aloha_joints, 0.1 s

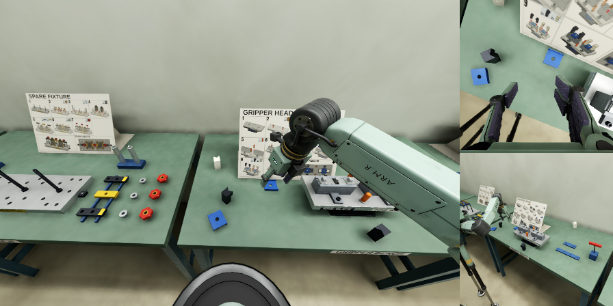R joints 96 102 -64 130 -67 89 16, 561 -134 151, 20 8 -98, 38 -93 0, 68. Torso joints 619. Base. Head 1 41. Camera 240 2 537, 76 2 -65, 2 -100 0
[1.680, 1.780, -1.123, 2.269, -1.177, 1.555, 0.287, 0.57, 0.619, 0.000, 0.000, 0.000, 0.025, 0.714]

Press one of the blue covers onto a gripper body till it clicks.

[1.707, 1.736, -1.214, 2.321, -1.327, 1.441, 0.411, 0.60, 0.619, 0.000, 0.000, 0.000, 0.026, 0.714]
